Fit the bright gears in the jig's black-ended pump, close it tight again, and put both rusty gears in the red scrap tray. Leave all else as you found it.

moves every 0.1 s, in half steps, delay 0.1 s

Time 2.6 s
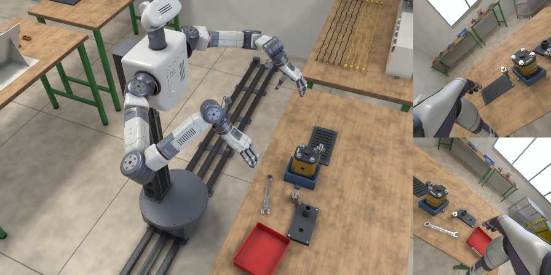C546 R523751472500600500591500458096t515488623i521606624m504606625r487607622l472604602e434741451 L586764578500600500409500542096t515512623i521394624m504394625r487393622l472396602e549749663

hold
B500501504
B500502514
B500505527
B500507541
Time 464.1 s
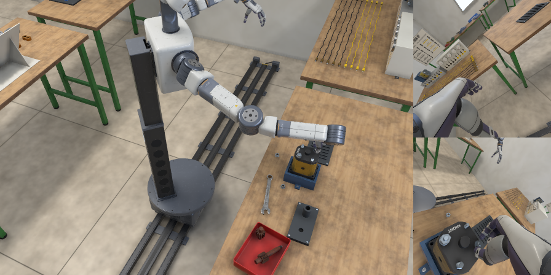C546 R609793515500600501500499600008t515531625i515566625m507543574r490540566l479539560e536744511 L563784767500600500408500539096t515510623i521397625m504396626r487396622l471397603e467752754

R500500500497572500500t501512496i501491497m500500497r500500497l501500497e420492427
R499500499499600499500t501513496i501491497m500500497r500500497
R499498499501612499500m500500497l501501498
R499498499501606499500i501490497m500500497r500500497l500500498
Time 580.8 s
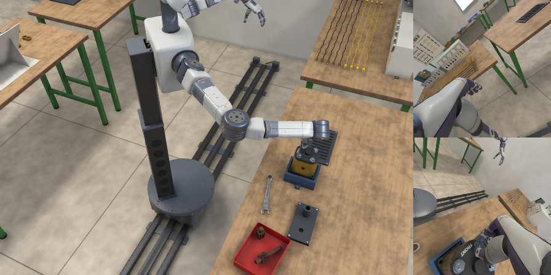C546 R596793521500600500502500600005t516532624i516559625m507544572r490540564l479539558e519736496 L563784767500600500408500539096t515510623i521397625m504396626r487396622l471397603e467752754

R499500499499598501500m500500497l501501498
R499500499500606500500t503514496m500500497r500500497l500501498
R499500499501596499500
R499500499500584497500m500500497r500501497l500500498
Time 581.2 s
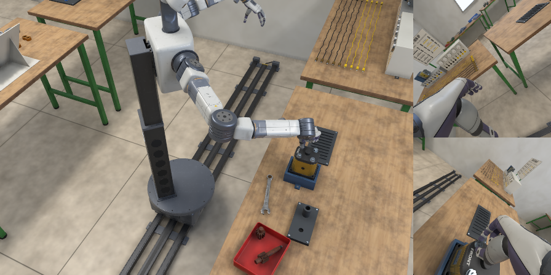C546 R596793521499600499560501580004t514533624i516559625m507544568r490540560l479540554e506730489 L563784767500600500408500539096t515510623i521397625m504396626r487396622l471397603e467752754

R499500499499580499500e465480489
R497500500500578500500t504514496m500500497l500501498
R497500500500576500500m500500497r499501499
R497500500500572500500
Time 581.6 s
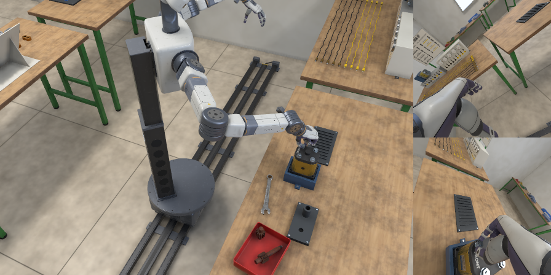C546 R596793521499600500593501537004t514533624i516560625m507544565r490541558l479541552e498725487 L563784767500600500408500539096t515510623i521397625m504396626r487396622l471397603e467752754

R497500500499576499500
R497500500499586499500t504513496m500501500r500501499l500500499
R499500501499596499500
R499500501500606500500
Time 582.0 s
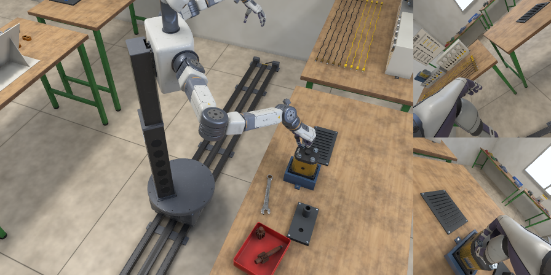C546 R596793521500600500599500485004t515534624i515561625m507545563r490542557l478542551e499726487 L563784767500600500408500539096t515510623i521397625m504396626r487396622l471397603e467752754

R499500501500618500500
R499500501499628501500e594552544
R499500501499630501500
R500500503497628503500
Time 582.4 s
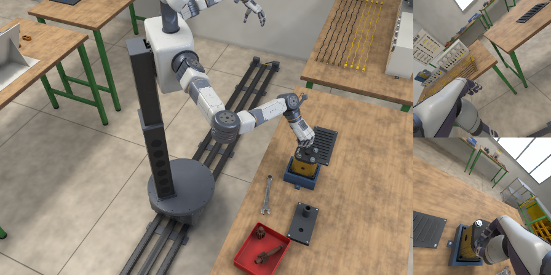C546 R596793521501600501560501420004t516534624i516560625m507545563r490542556l478542551e512734492 L563784767500600500408500539096t515510623i521397625m504396626r487396622l471397603e467752754

R499500501497626503500t501511497i502487496r500501500
R500498503497584503500t501505499i501495499
R499500501499528501500t500499500i500501500r500499500
R499500501500468500500t501497500i500503500r500499500
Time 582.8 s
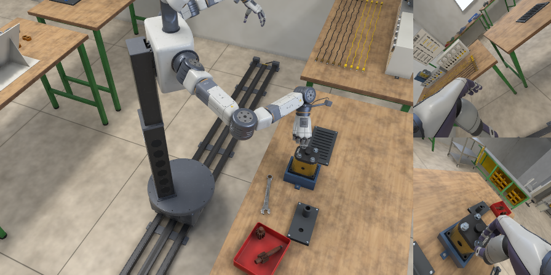C546 R596793521500600500487500401005t515533624i516561626m507545563r490543556l478542551e528742503 L563784767500600500408500539096t515510623i521397625m504396626r487396622l471397603e467752754

R497500500500428500500t501495500i500504500
R499500499500400500500
R499500499500384500500
R500500500500374500500t499499500m500498503r500500503l500499503
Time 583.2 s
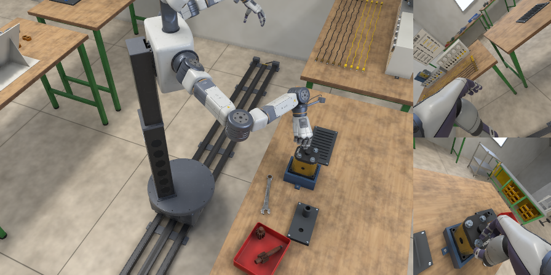C546 R596793521500600500526500403011t516529624i516565626m507545563r490542556l478541551e521739498 L563784767500600500408500539096t515510623i521397625m504396626r487396622l471397603e467752754

R500498500500372500500i499501500m500499504
R500498500501378499500m500500502l501499502
R500500500501390499500i499501499m500500502r500499501l501500501
R501500499501402499500m500500502r500498503l500500502e453472484
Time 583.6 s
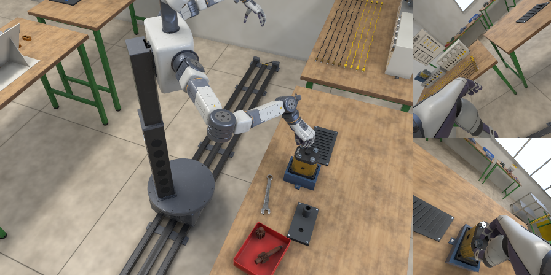C546 R596793521499600499589501455012t515528624i515566626m507544566r490542559l478540554e504729489 L563784767500600500408500539096t515510623i521397625m504396626r487396622l471397603e467752754

R501500499501414499500m499501504r500499504
R503498497503422497500i500499500m499500502
R503498497501426499500m500500502r500500502l500500502
R503498497501426499500m500500502r500500502
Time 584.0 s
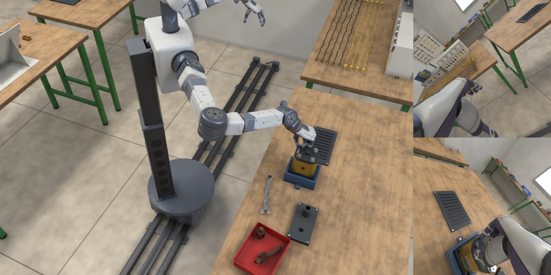C546 R596793521499600499599501515013t515528624i515567625m506544569r490540563l478540555e498725487 L563784767500600500408500539096t515510623i521397625m504396626r487396622l471397603e467752754

R503500500501426499500m500500502r500500502
R501500499501426499500m500500502r500500502l501500501
R501500501500420500500m500500502l501500501
R501498501500406500500m500500502
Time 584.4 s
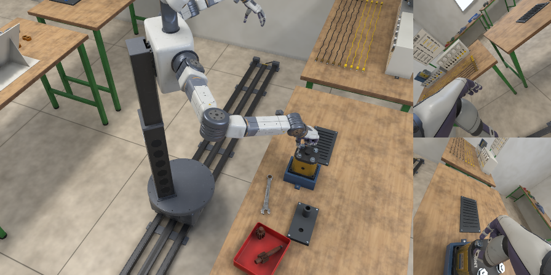C546 R596793521500600500580500561012t515528624i515566625m506544571r490540565l478540557e501727488 L563784767500600500408500539096t515510623i521397625m504396626r487396622l471397603e467752754

R501500501500396500500t500505500i501496500m500500502l500499502
R501500501501404501500e576534536
R500500503501420501500t500505500i500496500
R501498501500446500500t499500500i500496500
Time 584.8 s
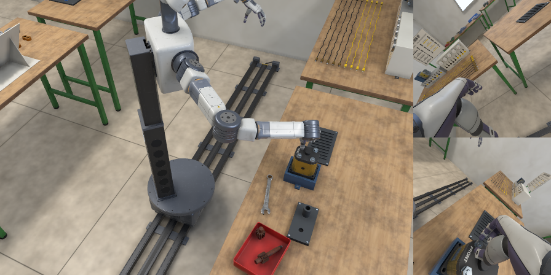C546 R596793521501600500534500594009t515530624i516564625m507544573r490540566l478540559e513734493 L563784767500600500408500539096t515510623i521397625m504396626r487396622l471397603e467752754

R499502501499466501500i500496500
R497500500499484501500t500506498i500498499
Rt501512497i501493498m500500498r500500498l501500498
Rt502517495i502489496m500500497r500500497
